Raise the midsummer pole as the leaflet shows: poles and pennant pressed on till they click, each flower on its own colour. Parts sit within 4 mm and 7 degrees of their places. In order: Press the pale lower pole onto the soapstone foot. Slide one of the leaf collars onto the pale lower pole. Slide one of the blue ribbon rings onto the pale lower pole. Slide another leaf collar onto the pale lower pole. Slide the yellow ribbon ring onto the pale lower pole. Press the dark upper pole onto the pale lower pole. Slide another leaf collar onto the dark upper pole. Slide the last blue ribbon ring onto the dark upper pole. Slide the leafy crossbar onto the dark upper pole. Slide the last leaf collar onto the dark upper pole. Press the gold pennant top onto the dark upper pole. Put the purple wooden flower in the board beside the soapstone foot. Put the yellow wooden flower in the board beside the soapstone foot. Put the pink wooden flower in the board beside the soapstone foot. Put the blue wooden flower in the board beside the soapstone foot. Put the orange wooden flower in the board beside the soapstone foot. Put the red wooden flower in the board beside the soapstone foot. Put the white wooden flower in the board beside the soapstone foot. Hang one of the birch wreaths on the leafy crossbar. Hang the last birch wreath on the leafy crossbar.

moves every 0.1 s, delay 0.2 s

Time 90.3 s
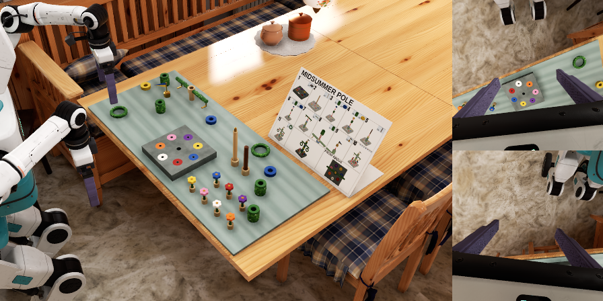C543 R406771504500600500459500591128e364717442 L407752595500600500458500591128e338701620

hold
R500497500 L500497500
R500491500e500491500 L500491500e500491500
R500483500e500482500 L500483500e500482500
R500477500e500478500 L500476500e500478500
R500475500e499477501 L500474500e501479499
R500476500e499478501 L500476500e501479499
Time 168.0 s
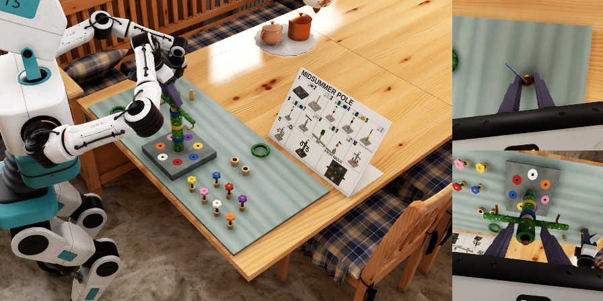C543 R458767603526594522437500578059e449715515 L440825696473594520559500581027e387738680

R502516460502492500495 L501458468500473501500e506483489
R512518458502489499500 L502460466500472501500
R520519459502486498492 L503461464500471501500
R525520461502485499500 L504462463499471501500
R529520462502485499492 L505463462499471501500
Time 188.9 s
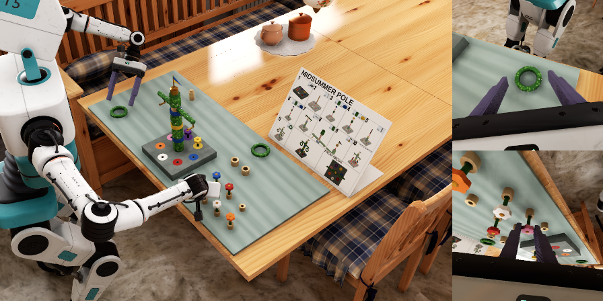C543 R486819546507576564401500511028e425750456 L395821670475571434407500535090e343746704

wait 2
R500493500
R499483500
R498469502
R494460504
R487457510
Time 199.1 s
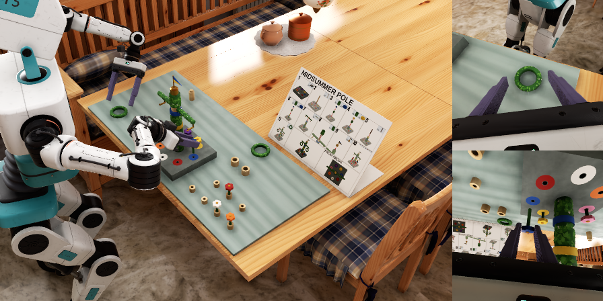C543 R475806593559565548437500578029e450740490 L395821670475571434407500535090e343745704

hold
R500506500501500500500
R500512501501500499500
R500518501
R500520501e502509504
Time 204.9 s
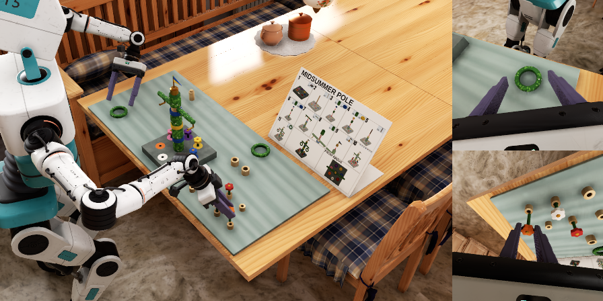C543 R508811518550586508484500599029e427740457 L395821670475571434406500535090e343746704

R471476528499489500500
R465481535499486500500
R461488539500485500500e501494502
R461492541500485501500e506491506
R461495542500485501500e509492508
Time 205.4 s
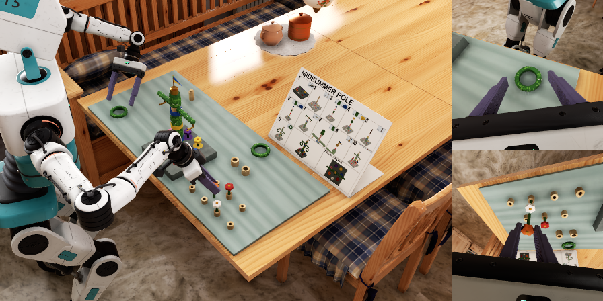C543 R491797534547586518462501593029e425737455 L395821670475571434407500535090e343746704

R461497543500484500500e512491512
R462499543501484500500
R463501543500485501500
R463504544500485501500
R463505545500484500500
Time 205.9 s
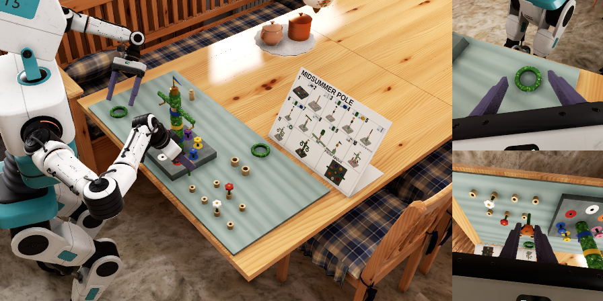C543 R472795555541586530440501580029e430733460 L395821670475571434407500535090e343746704

R465505546501484500500e523489534
R467506546501485500500e523487538
R469507547500485500500e523490542
R470509548500485501500e522495546
R475511550501485501500e519498548
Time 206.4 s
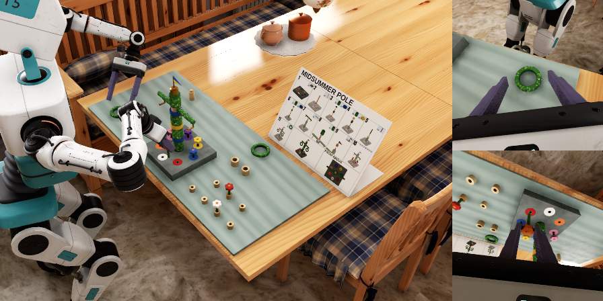C543 R453798580531586539420502560029e442727477 L395821670475571434407500536090e343746704

R480512550501486500500
R488513544501489500500
R497513535501493500500
R503512521501496499500
R504510510
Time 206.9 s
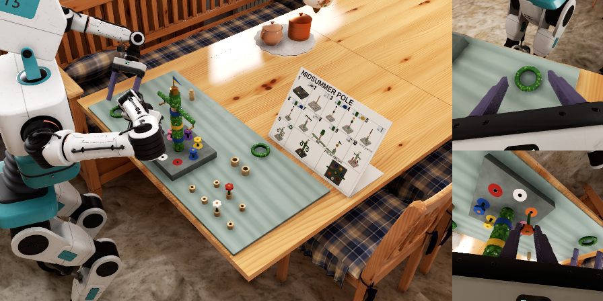C543 R442805605520587545408501539029e452727504 L395821670475571434407500536090e343746704

R502506503
R502502500500500500500
hold
hold
hold
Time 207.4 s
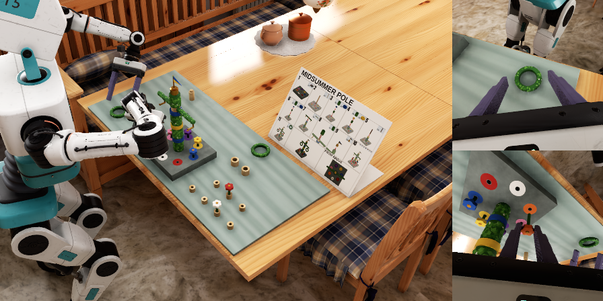C543 R443808609520586547407502536029e453730509 L395821670475571434407500535090e343746704

hold
R500506499
R499512499
R499517500
R500519500e502509503
R500518500
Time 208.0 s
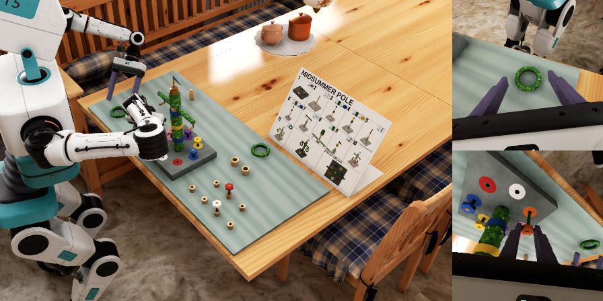C543 R443812609520586546407502536029e454731510 L395821670475571434406500535090e343746704

R500513500
R500507500
hold
hold
R499500500500500500519
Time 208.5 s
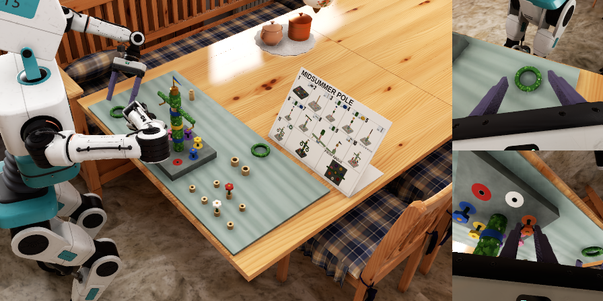C543 R443818609520586547407502536029e454736511 L395821670475571434406500535090e343746704

hold
hold
hold
hold
hold
hold
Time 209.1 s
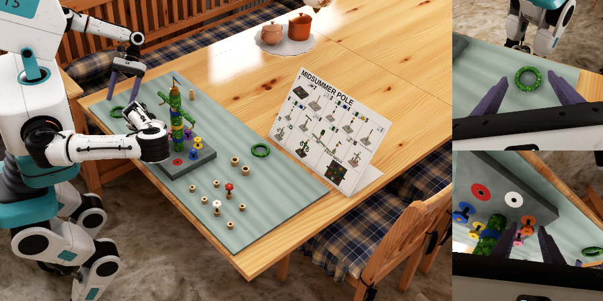C543 R442818609520586547407502536048e454736511 L395821670475571434407500535090e343746704

hold
hold
R498494494
R497488486
R501483476500502500500
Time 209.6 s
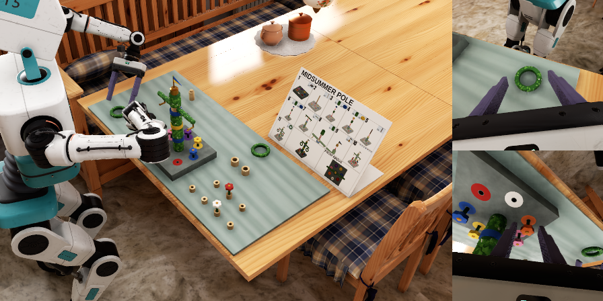C543 R442818609520586546407502536048e454736511 L395821670475571434407500535090e343746704

R507482467500505501500
R518485459500511501500e488491456
R528489455500516500500e485495455
R536493456500518500500e483498459
R541496458499519501500
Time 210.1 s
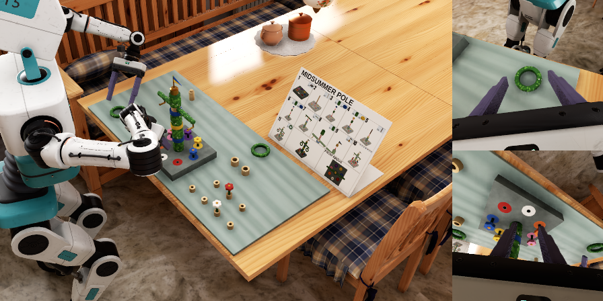C543 R447810592525586544412501547048e451731495 L395821670475571434406500535090e343746704

R544498461499519501500
R546499463500519500500
R548500464500519500500
R549501466500519500500e492501488
R549502468500519500500
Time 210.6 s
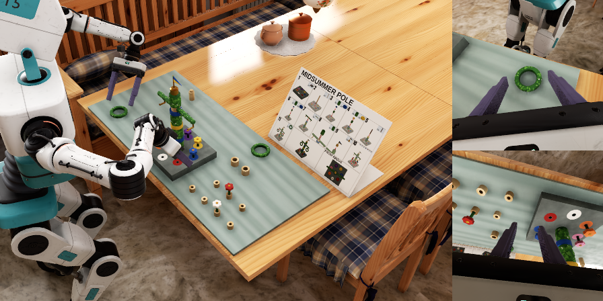C543 R471808570538586534434500575048e442733475 L395821670475571434406500535090e343746704

R549503468499518499500
R546505470499513500500
R541506474500507500500
R530505481500503499500
R518504488
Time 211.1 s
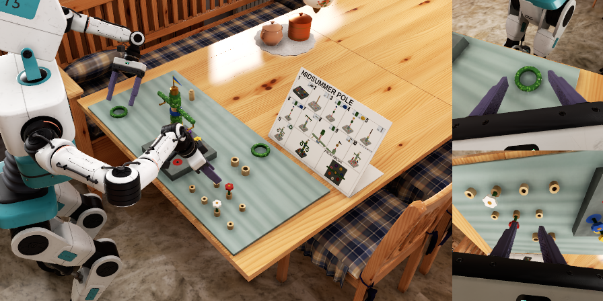C543 R497810553545587521458500591048e440735471 L395821670475571434406500535090e343746704

R508502495
hold
R500500500
hold
R500501500
R503507502e503498504
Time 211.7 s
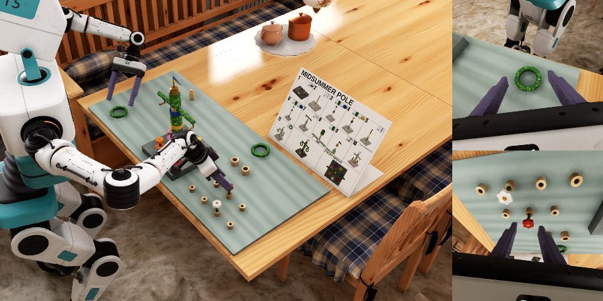C543 R504811549546586520460500591048e439736470 L395821670475571434406500535090e343746704

R506514503
R508517504
R507517504500500500476
R505511502
R503506501
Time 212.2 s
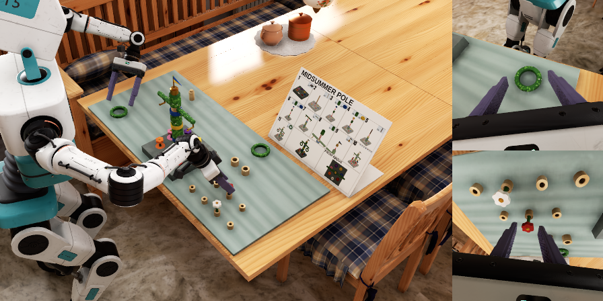C543 R507817550546587520460500591048e441737473 L395821670475571434406500535090e343746704

hold
R500502500
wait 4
R500495500
R500487500
R500481501
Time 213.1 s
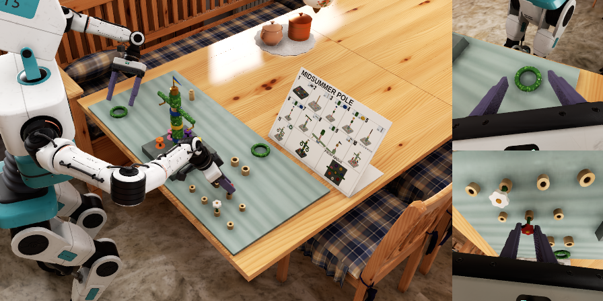C543 R508819551546586520460500592028e442738474 L395821670475571434407500535090e343746704

R498481502
R490483507
R480485514e500491502
R470486522e503490507
R464488528e506491511
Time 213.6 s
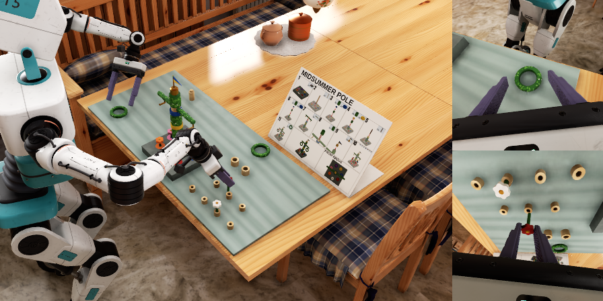C543 R506811552546586520460500591028e441735473 L395821670475571434407500535090e343746704

R461490530e508491515
R460492531500499500500e509491518
R459495532e511491523
R460497532
R460499532
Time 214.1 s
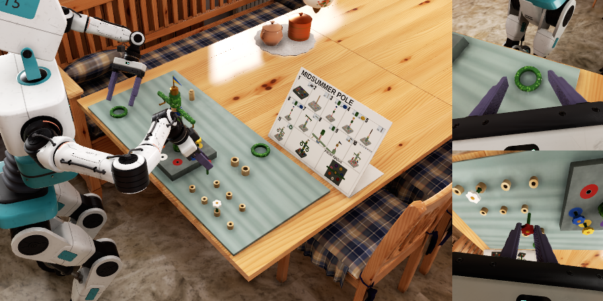C543 R486805566547586520459501591028e444730480 L395821670475571434407500536090e343746704

R461501531500499500500
R467504527e510496536
R474507522e507496532
R484509513e504501521
R493508506
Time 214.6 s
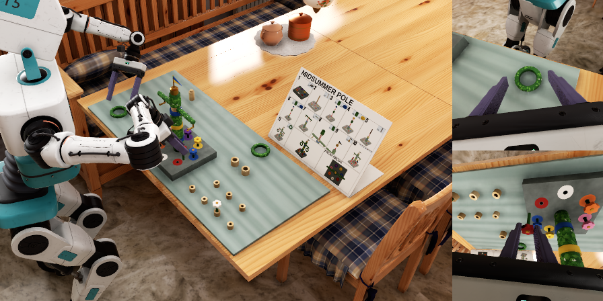C543 R466804583547586520459501591028e451727498 L395821670475571434407500536090e343746704

R498504502
hold
hold
R500506500
R499513500
